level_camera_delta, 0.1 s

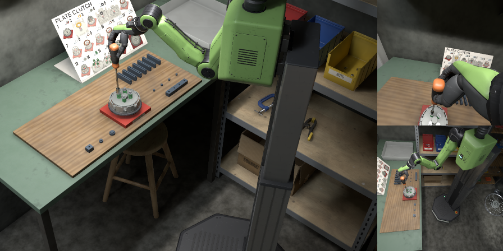R -231 1155 1612, -31 92 -24, -62 0 79, 24, tips 14 27 124, 23 66 125, 6 65 124, -11 43 56. Base. Camera 2317, 3 69 73, 100 -4 0

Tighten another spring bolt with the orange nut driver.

R499500498498502501485t507533487i497483494m500485494r500500500 B500500500
